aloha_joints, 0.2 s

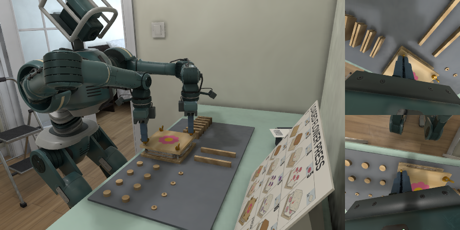R joints 110 28 -109 121 -79 73 66, 345 -71 842, 0 0 -100, -38 93 0, 3. L joints 85 22 -82 90 85 -96 -91, 475 58 841, -1 0 -100, 37 -93 0, 3. Torso joints 268. Base. Camera 818 -813 1232, -41 85 -33, 91 42 -4
[1.479, 0.384, -1.433, 1.570, 1.492, -1.675, -1.584, 0.03, 1.919, 0.487, -1.909, 2.109, -1.383, 1.279, 1.156, 0.03, 0.268, 0.000, 0.000, 0.000]

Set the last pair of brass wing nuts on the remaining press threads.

[1.476, 0.386, -1.433, 1.572, 1.485, -1.666, -1.655, 0.13, 1.920, 0.488, -1.914, 2.111, -1.386, 1.274, 1.226, 0.13, 0.268, 0.000, 0.000, 0.000]
